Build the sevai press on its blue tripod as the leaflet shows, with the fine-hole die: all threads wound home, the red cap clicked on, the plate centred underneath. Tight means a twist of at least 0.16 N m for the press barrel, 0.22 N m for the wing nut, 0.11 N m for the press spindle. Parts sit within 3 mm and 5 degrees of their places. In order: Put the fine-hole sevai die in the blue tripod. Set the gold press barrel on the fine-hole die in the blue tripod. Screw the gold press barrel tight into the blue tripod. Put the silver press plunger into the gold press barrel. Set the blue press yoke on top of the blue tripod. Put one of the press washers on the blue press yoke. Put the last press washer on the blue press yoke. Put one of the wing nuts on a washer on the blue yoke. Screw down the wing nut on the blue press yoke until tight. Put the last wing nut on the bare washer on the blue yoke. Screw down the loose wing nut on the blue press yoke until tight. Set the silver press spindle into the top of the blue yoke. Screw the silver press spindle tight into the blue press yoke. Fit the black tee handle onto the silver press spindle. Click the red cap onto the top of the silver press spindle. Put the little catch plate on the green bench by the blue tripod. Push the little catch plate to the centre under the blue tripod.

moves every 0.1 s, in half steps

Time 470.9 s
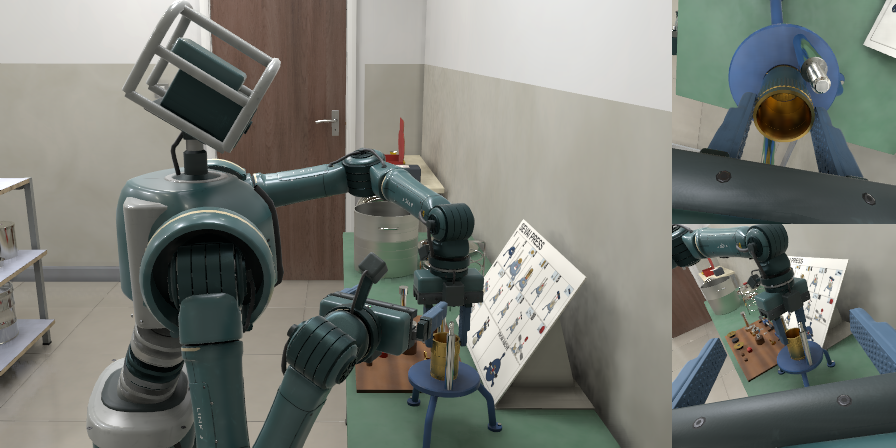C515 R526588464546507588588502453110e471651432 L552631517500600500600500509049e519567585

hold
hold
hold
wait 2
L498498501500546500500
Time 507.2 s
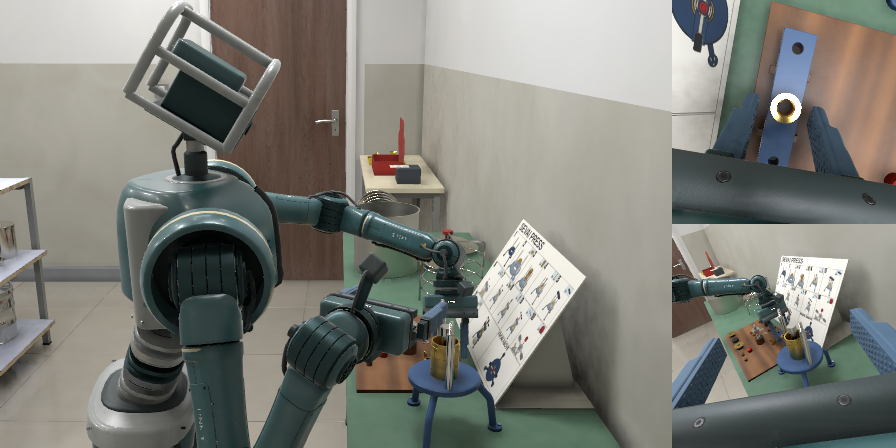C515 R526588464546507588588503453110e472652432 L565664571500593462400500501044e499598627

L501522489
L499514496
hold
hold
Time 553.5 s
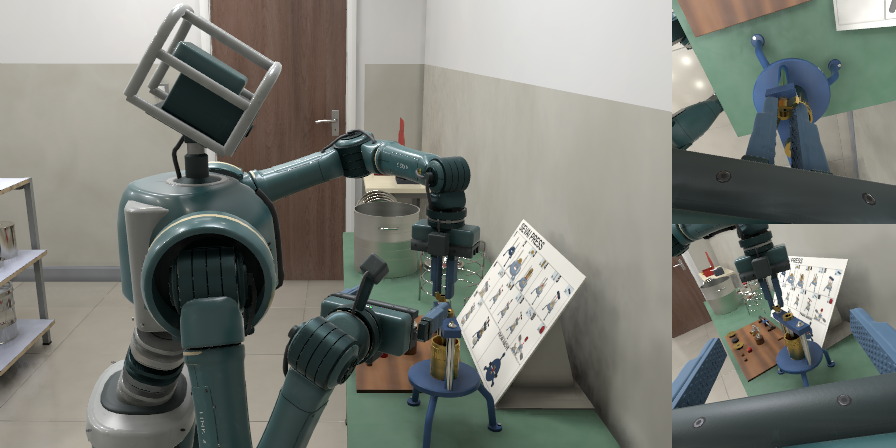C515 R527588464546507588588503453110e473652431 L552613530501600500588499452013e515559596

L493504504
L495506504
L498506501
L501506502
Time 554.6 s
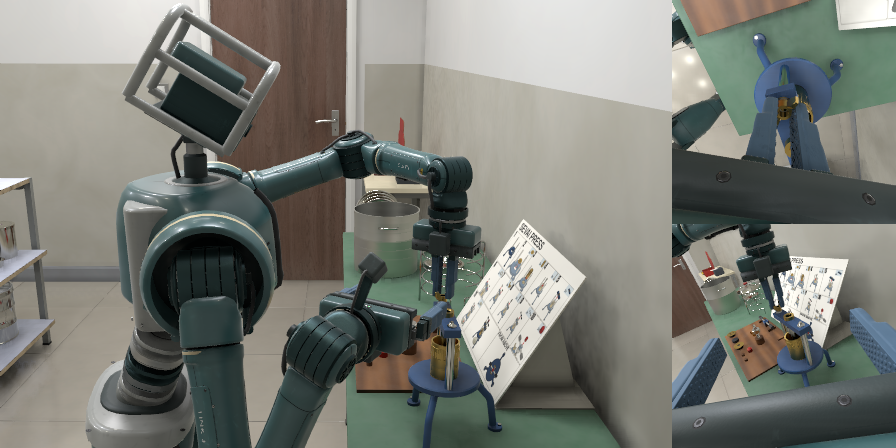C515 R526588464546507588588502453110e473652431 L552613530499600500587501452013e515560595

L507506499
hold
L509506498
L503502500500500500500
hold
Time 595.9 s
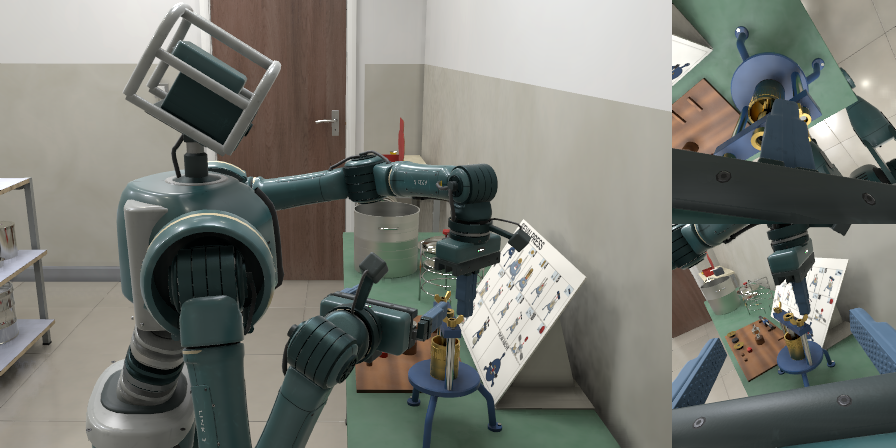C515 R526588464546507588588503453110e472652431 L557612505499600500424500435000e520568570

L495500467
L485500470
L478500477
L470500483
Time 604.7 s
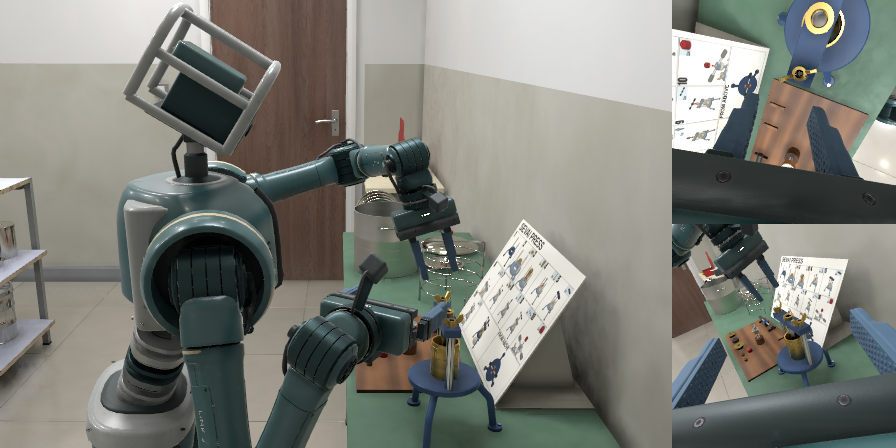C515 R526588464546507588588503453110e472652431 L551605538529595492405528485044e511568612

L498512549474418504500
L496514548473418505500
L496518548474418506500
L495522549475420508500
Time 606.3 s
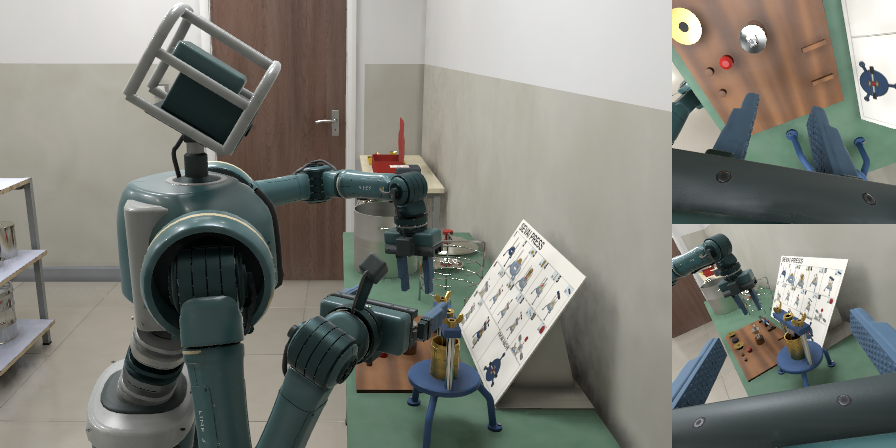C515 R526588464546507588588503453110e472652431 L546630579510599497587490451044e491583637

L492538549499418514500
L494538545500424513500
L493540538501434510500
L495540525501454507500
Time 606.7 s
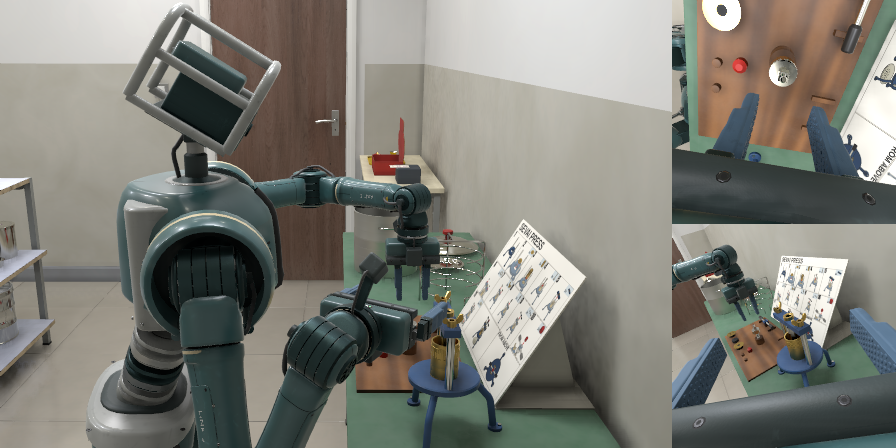C515 R526588464546507588588503453110e472652431 L545638589502600500600498505044e488587639

L498536513501476504500e495504504
Re500500500 L500522506e498500501
L500508503500498500500
hold
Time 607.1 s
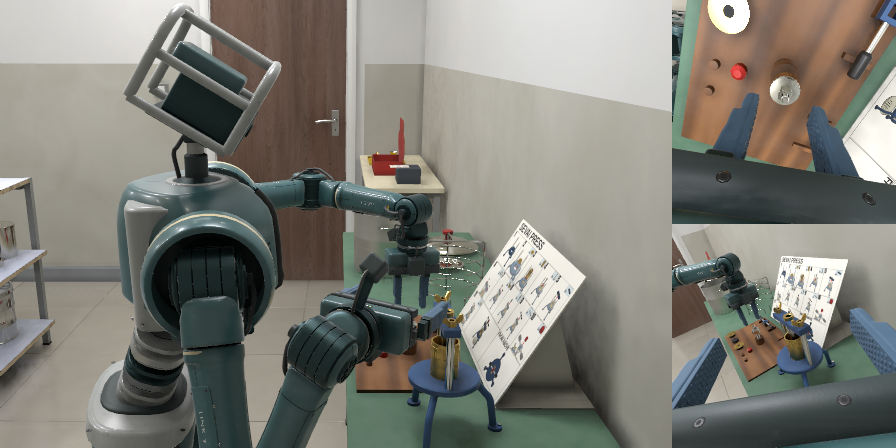C515 R526588464546507588588502453110e473652431 L544643590500600500599500516044e487588640

hold
L501516502
L501534502500502500500
L501544502
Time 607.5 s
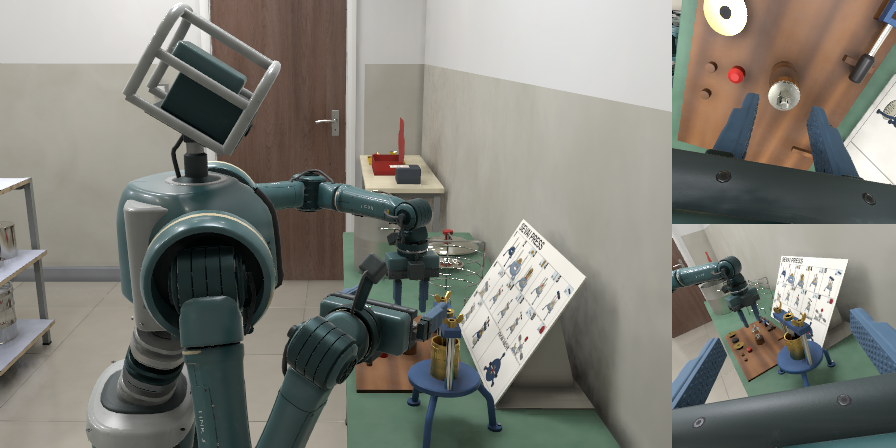C515 R526588464546507588588503453110e472652431 L545646591500600500599500515044e487589639

L500540500
L500536500
L500530500
L500520500
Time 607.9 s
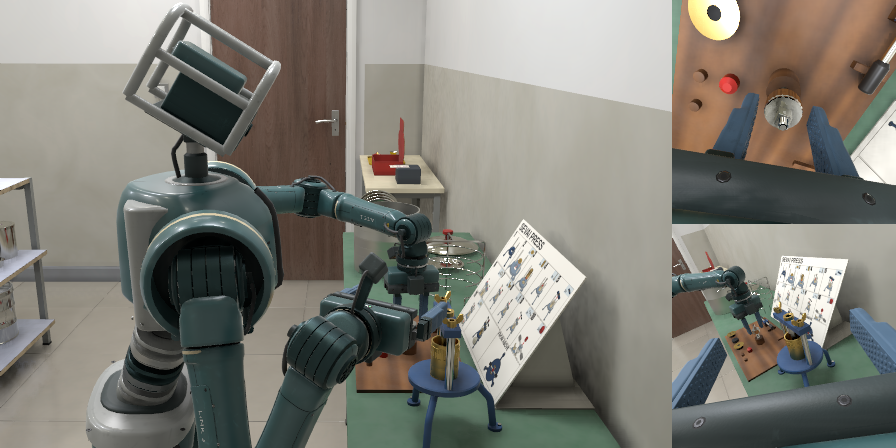C515 R526588464546507588588503453110e472652431 L545654591500600500599500515044e487592639

hold
hold
L500500500500500500460
L500500500500500500460
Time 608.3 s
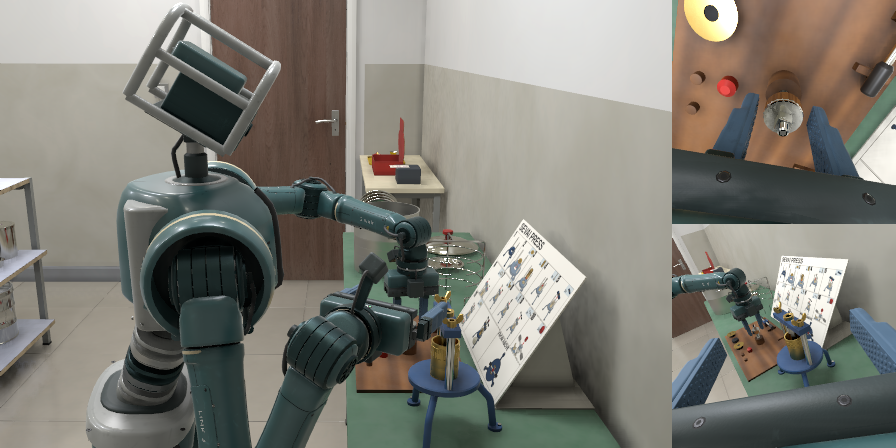C515 R526588464546507588588503453110e472652431 L545655591500600500599500515042e487593639

L500500500500500500460
L500500500500500500467
hold
hold
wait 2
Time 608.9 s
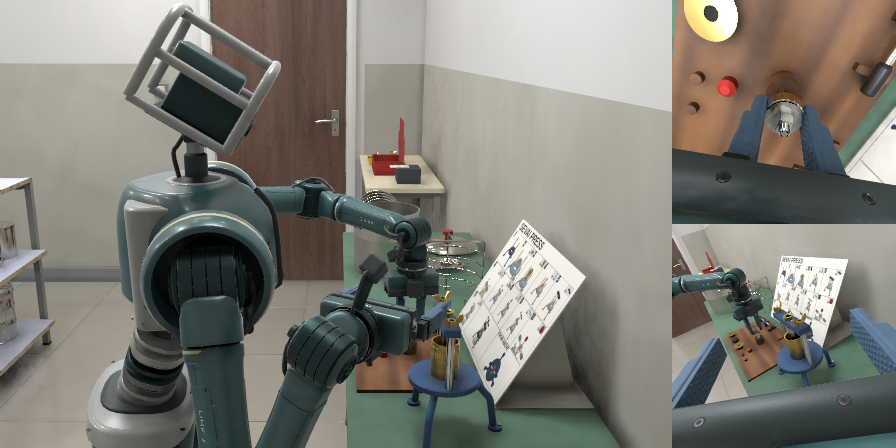C515 R526588464546507588588503453110e472652431 L545655591500600500599500515030e487593639

L500478500
L500452500
L500424500
L500410497
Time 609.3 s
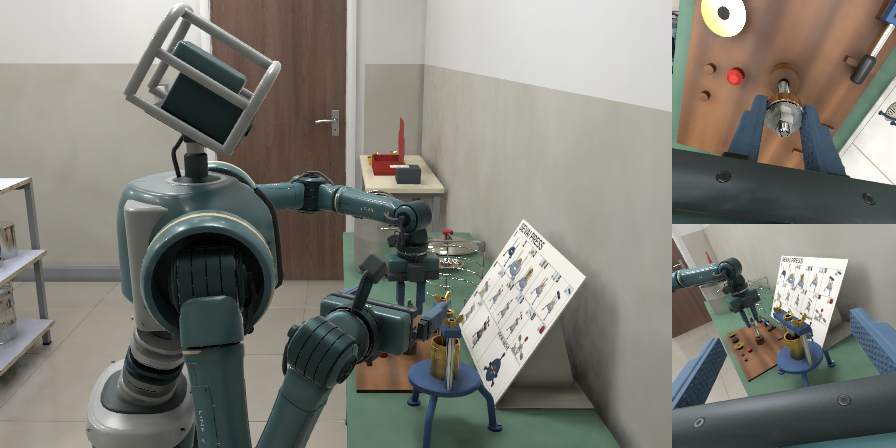C515 R526588464546507588588503453110e472652431 L545644591500600500599500515030e487590639

L501402492
L502400480
L503400463e526454481
L506402445
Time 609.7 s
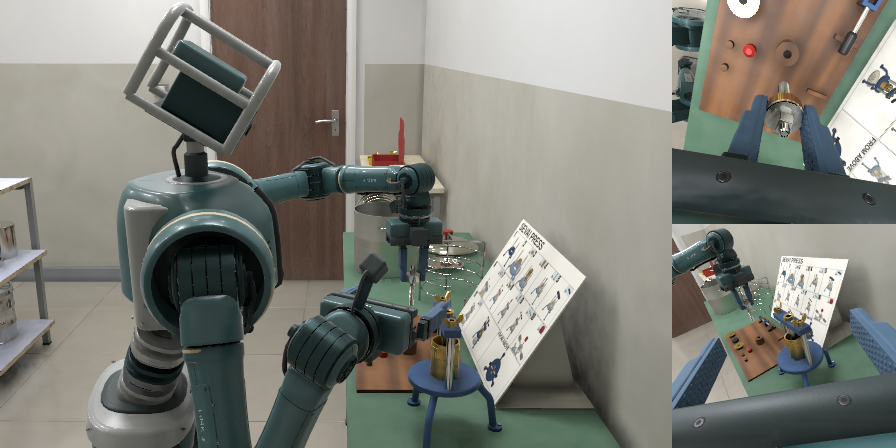C515 R526588464546507588588503453110e472652431 L545623585500600500599500515030e490581638

L509408427e546448458
L509416416e548432446
L510420407e542418441
L509422403499500498500e535410433
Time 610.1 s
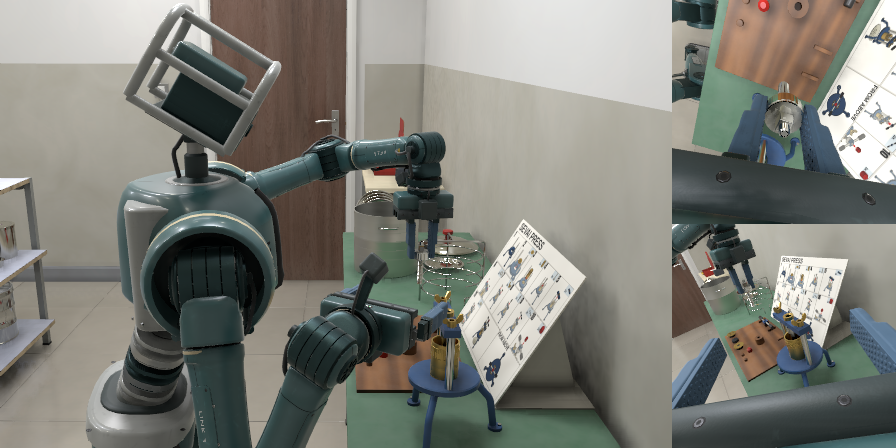C515 R526588464546507588588503453110e473652431 L547605567500600500599500515030e500567627

L508430398e532414423
L510438394e529426414
L510452389e531446407
L512466385e528452400
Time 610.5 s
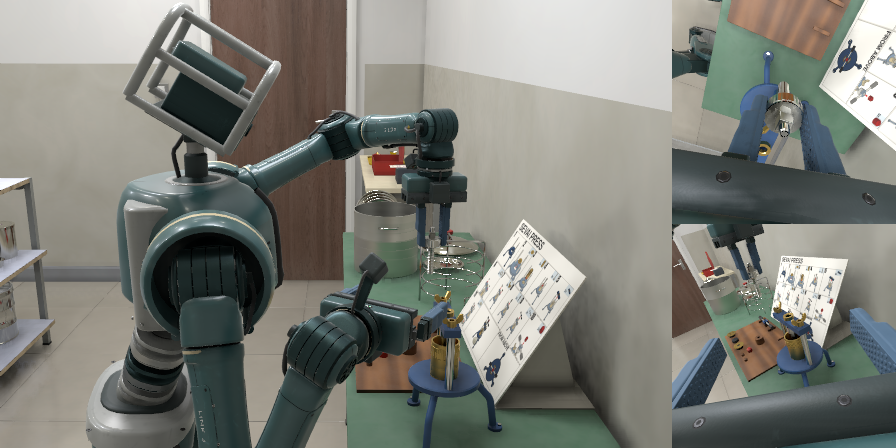C515 R526588464546507588588503453110e472652431 L549594544500600500599500515030e507552609

L512482382e525464394
L511492380
L510504392
L509512408
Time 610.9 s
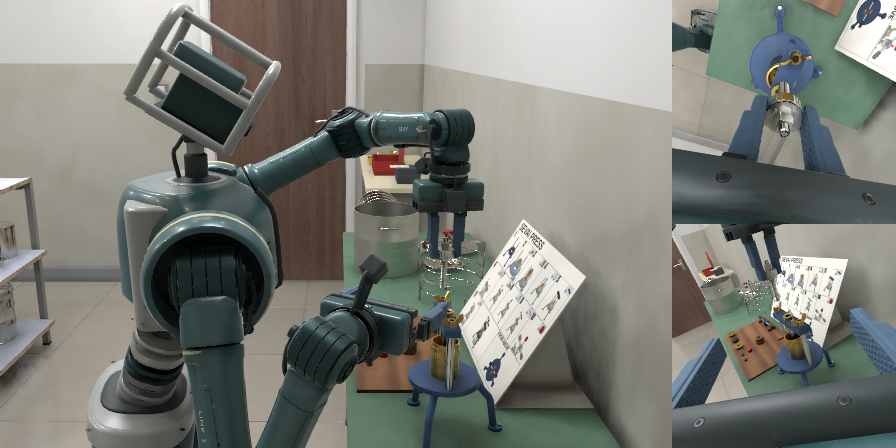C515 R526588464547507588588503453110e473652431 L551593521500600501599500515030e512547587

L507520441
L504526471
L502518493
hold
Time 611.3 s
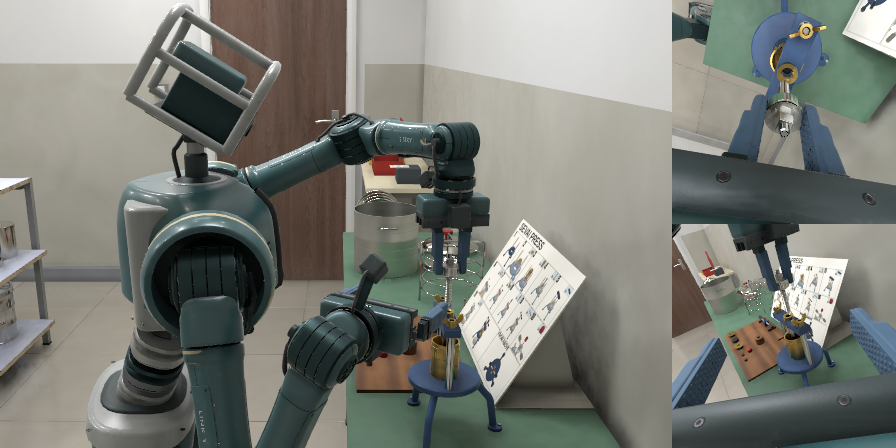C515 R526588464546507588588503453110e473652431 L552597515500600500599500515030e514549579

hold
hold
L500502503
L500504506
L501506507
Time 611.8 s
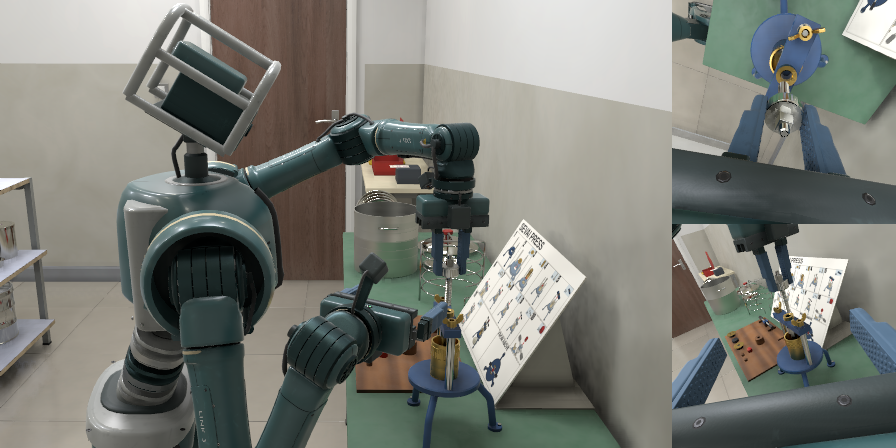C515 R526588464546507588588503453110e473652431 L552597516500600500599500515030e514550580

L501506507
L501508507
L501508507
L500508506
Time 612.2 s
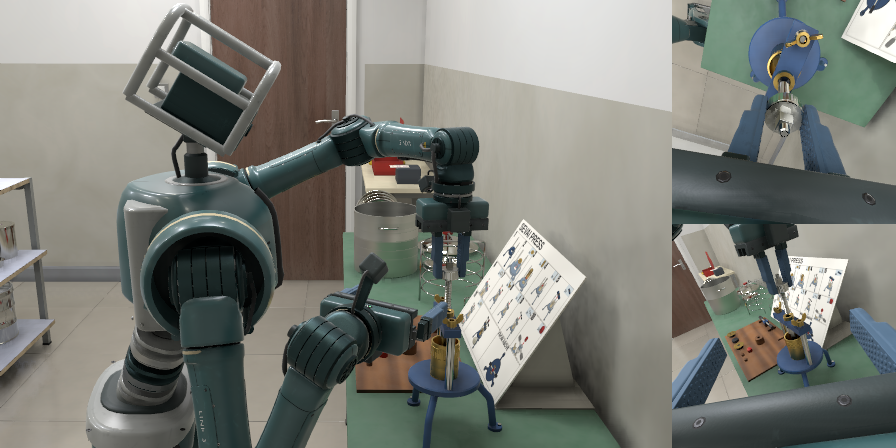C515 R526588464546507588588503453110e473652431 L552599517500600500599500515030e514550582

L500508503
L500510503
L500512500
L500508500
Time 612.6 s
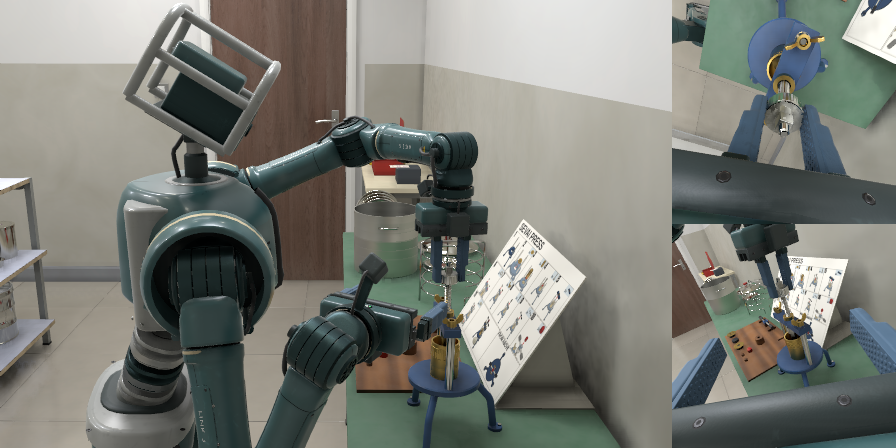C515 R526588464546507588588503453110e473652431 L552601517500600500599500515030e514551583

L500498500
hold
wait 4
L500500503500546500500
L500500503500592500500
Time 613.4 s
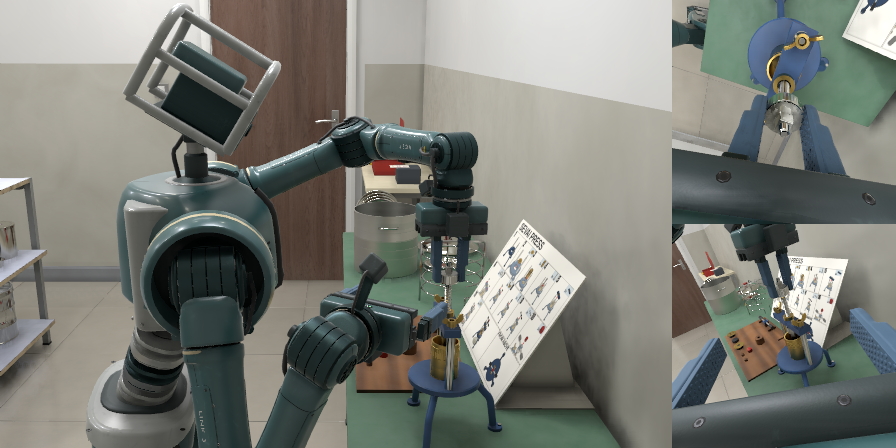C515 R526588464546507588588503453110e473652431 L552601517500600500600500503030e515552583

L500500503502612499500
L500500503502614499500
L501500502500614500500
L501500502500614500500
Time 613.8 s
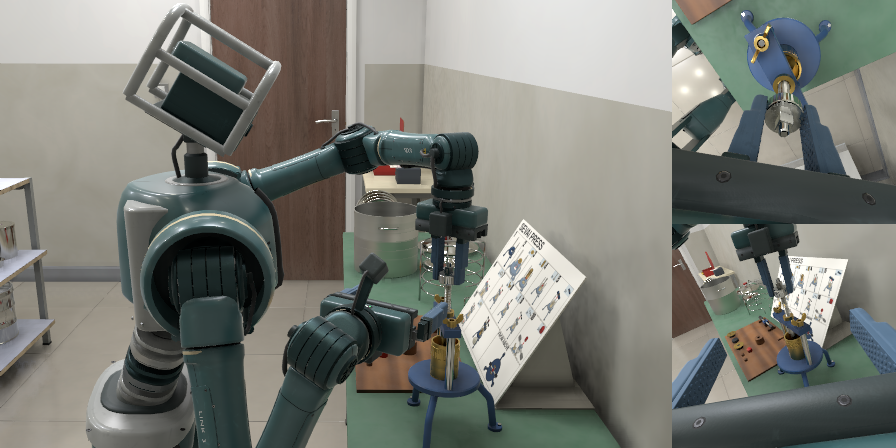C515 R526588464546507588588503453110e473652431 L552601517500600500570500429030e516556583

L500500503502614499500
L500500503502614499500
L500500503500614500500
L500500503500614500500
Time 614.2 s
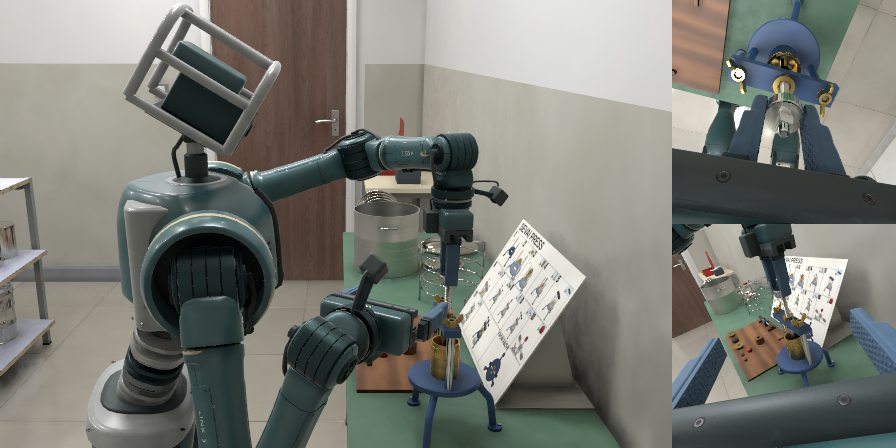C515 R526588464546507588588503453110e473652431 L552601517500600500495500400030e517559583

L500500503500614500500
L500500503500614500500
L500500503500614500500
L500500503500614500500
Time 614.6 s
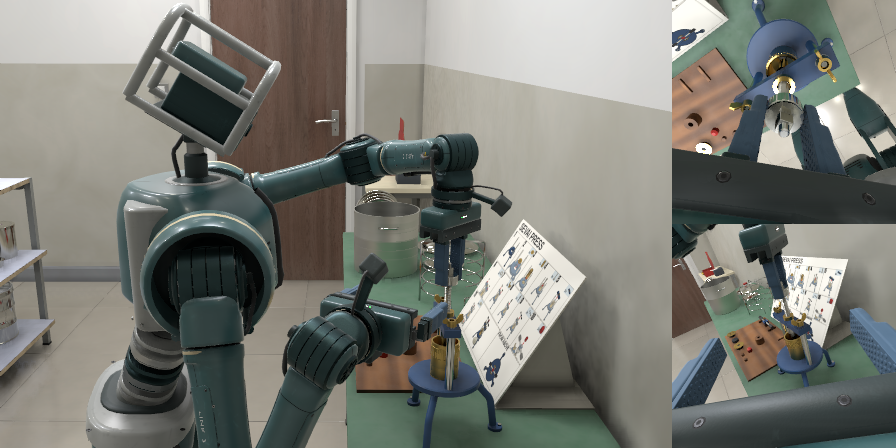C515 R526588464546507588588503453110e473652431 L552602517500600500423500436030e518561583

L500500503500614500500
L500500503500614500500
L500500503500614500500
L500500503500614500500e497490503
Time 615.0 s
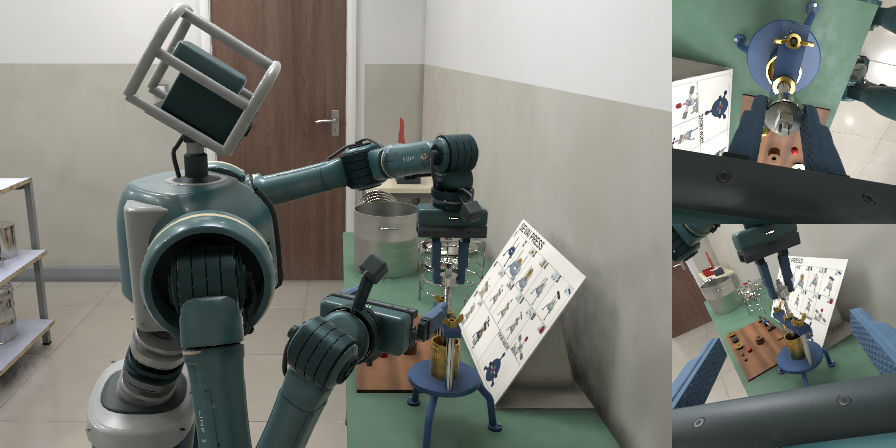C515 R526588464546507588588503453110e473652431 L552602517500600500401500514030e519564583

L500500503500614500500
L500500503500614500500
L500500503500614500500
L500500503500614500500
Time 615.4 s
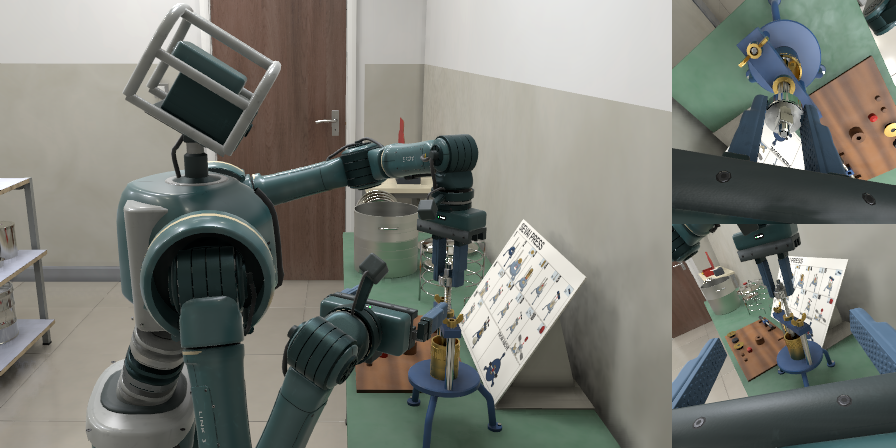C515 R526588464546507588588503453110e473652431 L552602517500600500444500583030e519563583

L500500503500614500500e502502499
L500500503500614500500e497486503
L500500503500614500500
L500500503500614500500
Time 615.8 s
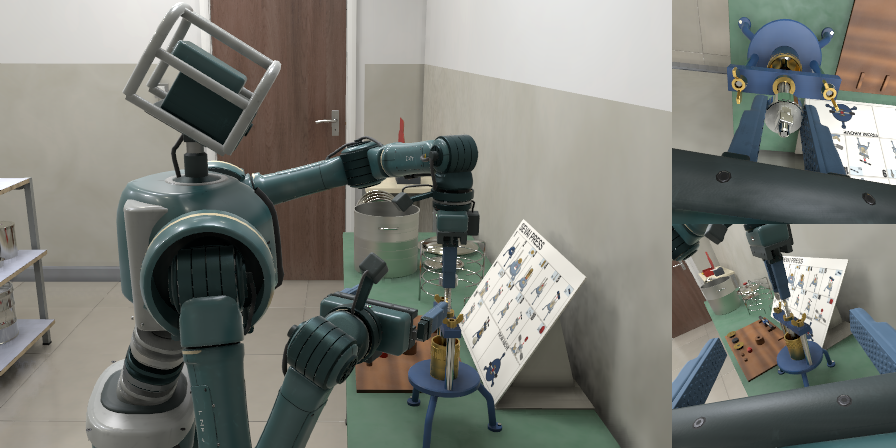C515 R526588464546507588588503453110e472652431 L552602517500600500523500597030e518563583

L500500503500614500500
L500500503500608500500
L500500503500570500500
hold
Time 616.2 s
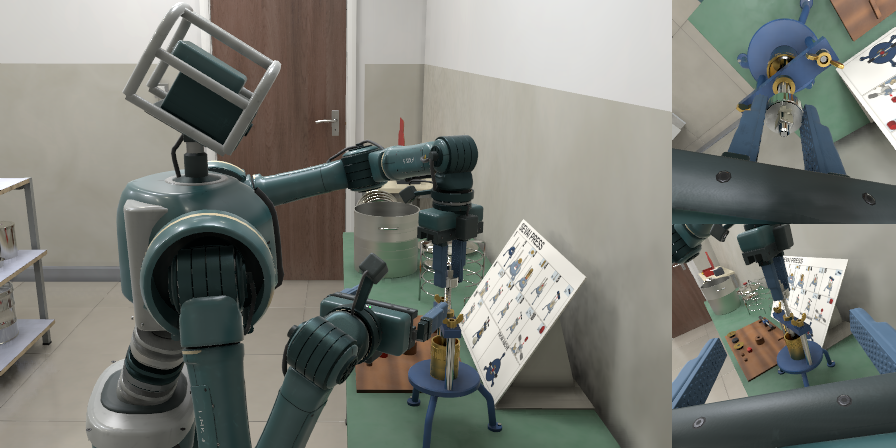C515 R526588464546507588588503453110e472652431 L552602517500600500581500559030e519565583

hold
hold
L500500500500500500500
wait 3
L500500500500500500515
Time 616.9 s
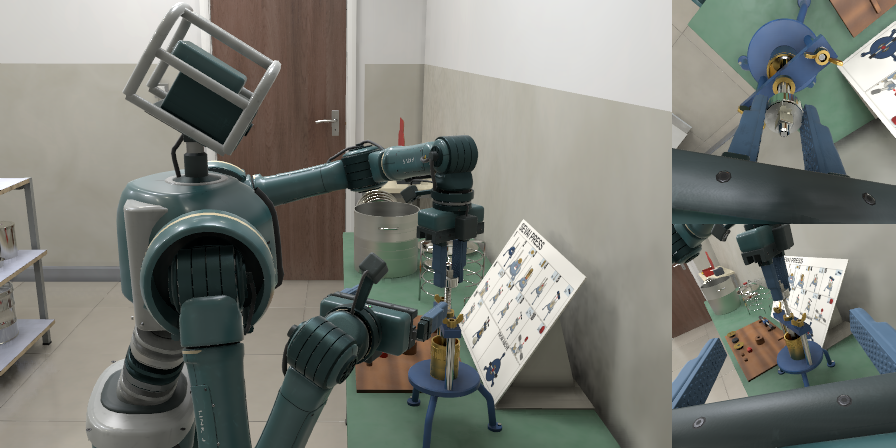C515 R526588464546507588588503453110e472652431 L552602517500600500582500557030e519565583

L500500500500500500508
hold
hold
L498500501500482500500
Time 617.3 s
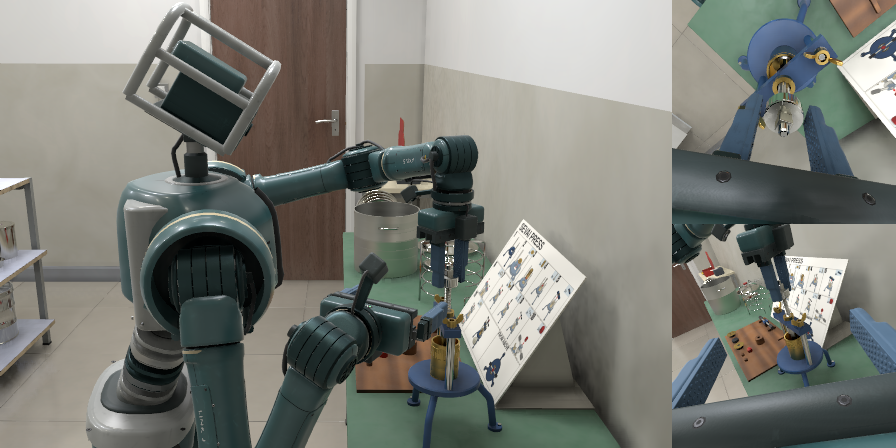C515 R526588464546507588588503453110e472652431 L552602517500600500581500558038e519565583

L500500503500438500500
L501500502500400500500
L500500500500384500500
L500500500500382500500
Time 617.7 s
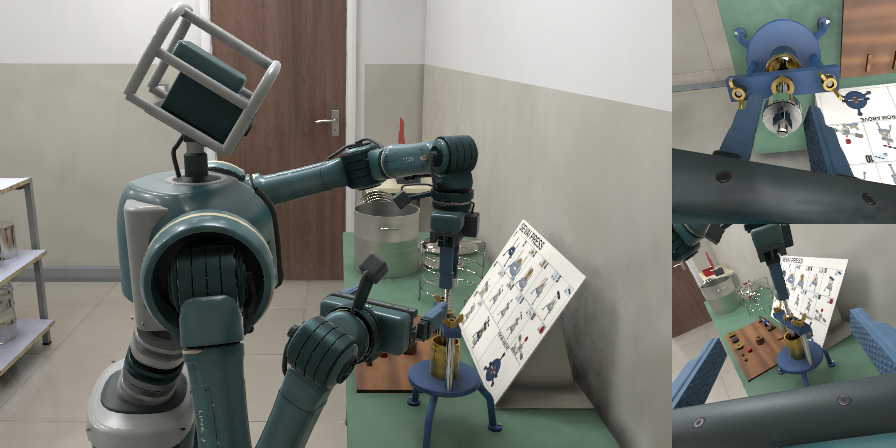C515 R526588464546507588588503453110e472652431 L552602517500600500524500597038e519563583

L500500500500382500500
L500500500500384500500
L500500500500384500500
L500500500500382500500
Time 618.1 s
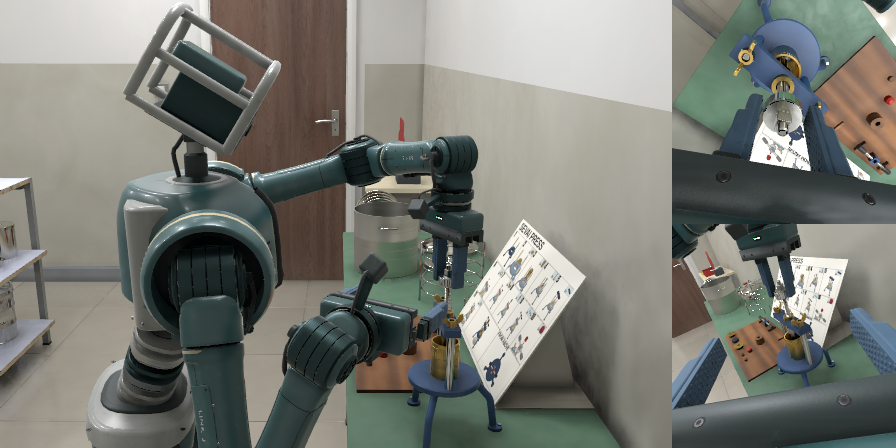C515 R526588464546507588588503453110e472652431 L552602517500600501443500582038e518561583

L500500500500382500500
L500500500500382500500
L500500500499384498500
L500500500499384498500e494480502
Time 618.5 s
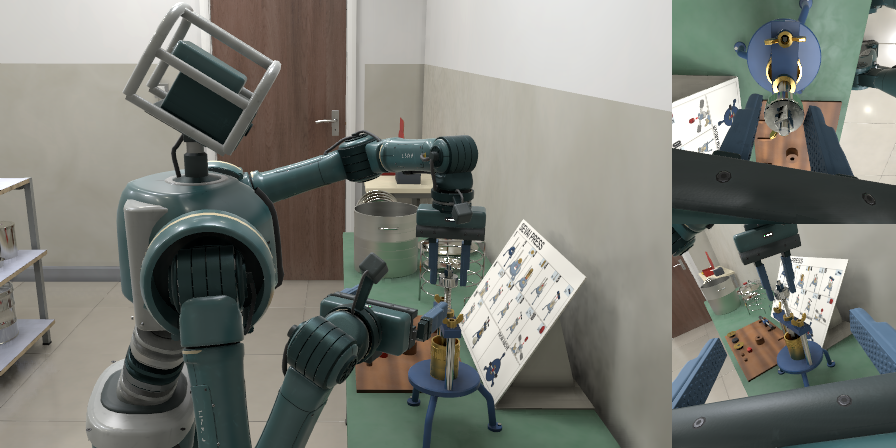C515 R526588464546507588588503453110e472652431 L552602517500600500401500511038e517559583

L500500500500382500500
L500498500500382500500
L500500500500384500500
L500500500500384500500
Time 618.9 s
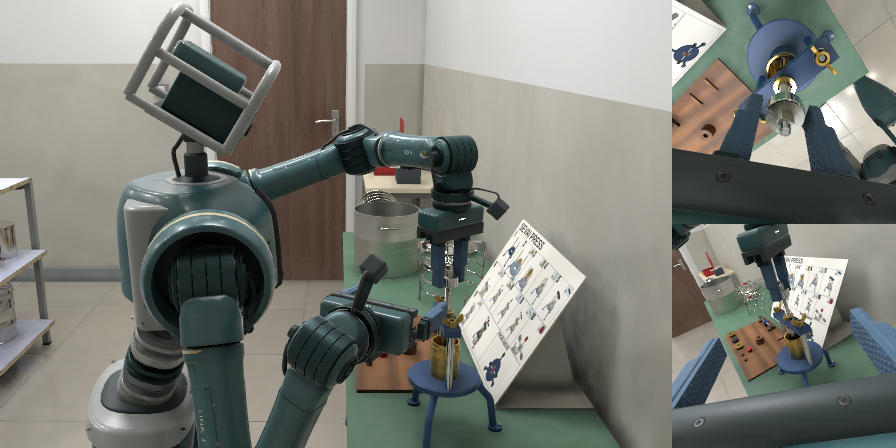C515 R526588464546507588588503453110e472652431 L552602517500600500426500432038e516555583

L500500500500382500500
L499500498500382500500
L500500500500384500500
L500500500500384500500
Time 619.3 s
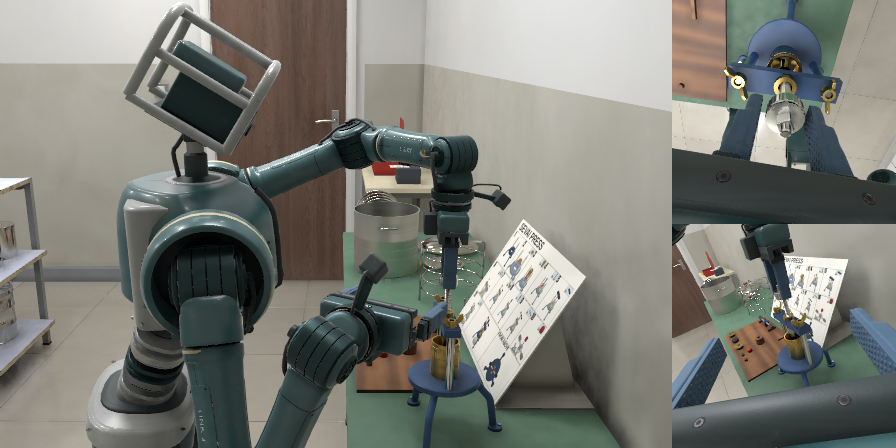C515 R526588464546507588588503453110e472652431 L552603517500600500503500400038e515552583

L502500499500382500500
L500500500500382500500e488474495
L500500500500382500500
L500498500500384500500
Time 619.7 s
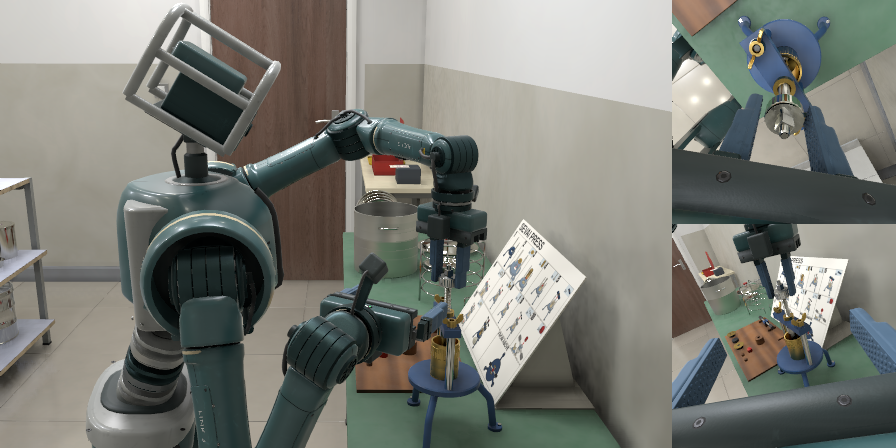C515 R526588464546507588588503453110e472652431 L552603517500600500577500437038e513547582

L500498500500384500500
L500500500500384500500
L500500500500382500500
L500500500500400500462
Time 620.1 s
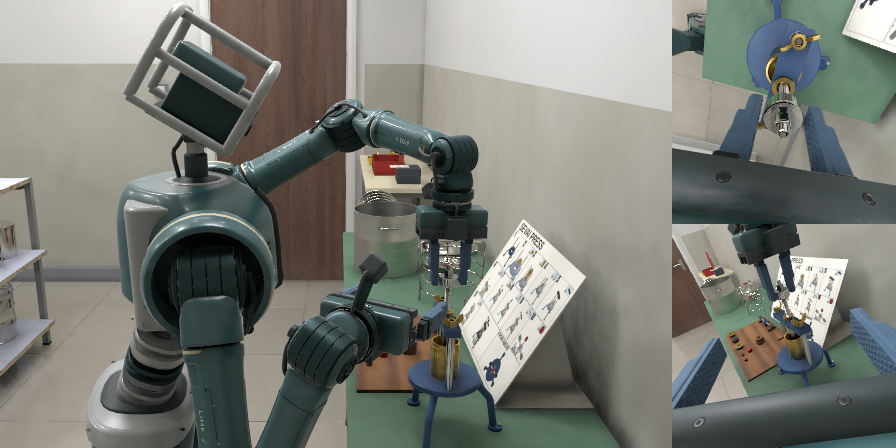C515 R526588464546507588588503453110e472652431 L552602517500600500599500516038e510543580

L500500500500444500500
hold
hold
hold
hold
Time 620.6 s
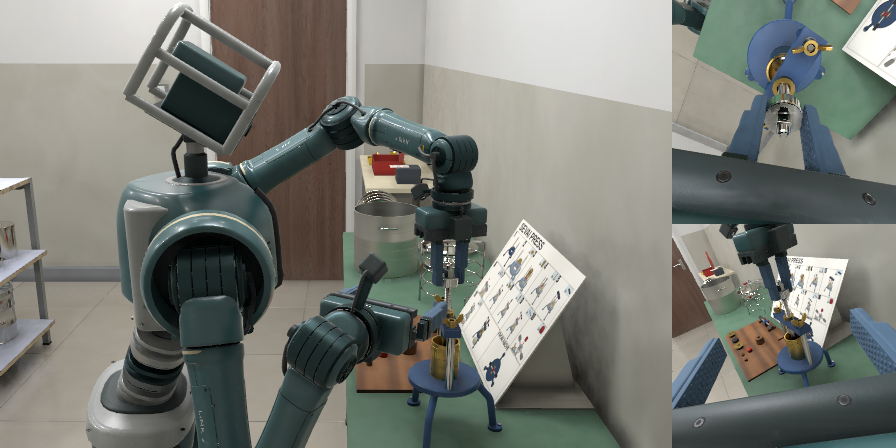C515 R526588464546507588588503453110e472652431 L552602517500600500595500530030e510541579

L500500500500544500500
L500500500500588500500
L500500500500608500500
L500500500500608500500
